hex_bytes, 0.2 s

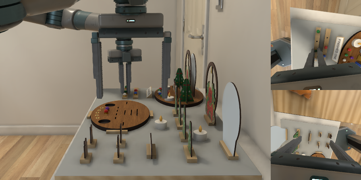R -10 167 644, -1 100 0, -100 -1 2, 128. L -45 305 1211, 0 100 0, 97 0 24, 13. Camera 343, 0 24 97, 100 2 0

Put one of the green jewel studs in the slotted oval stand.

8008008008008008000008058047DC800800800FFF
